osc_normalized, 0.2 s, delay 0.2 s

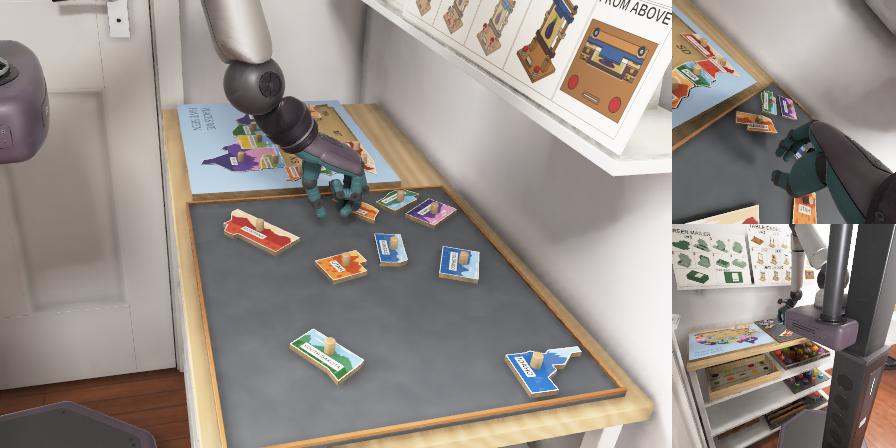R 522 -107 54, 5 0 -100, 100 -2 5, 19, tips 15 30 125, 24 64 125, 6 64 125, -10 40 66, -21 39 59. Base. Camera 165 -879 511, 37 79 -49, 92 -39 6

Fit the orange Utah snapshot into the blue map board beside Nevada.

[-0.030, -0.165, -0.006, 0.005, -0.002, 0.085, 0.58, 0.000, 0.000, 0.000, 0.000, 0.000, 0.000, 0.000, 0.000, 0.000, 0.000, 0.000, 0.000, 0.000, 0.000, 0.000, 0.000, 0.000, 0.000]
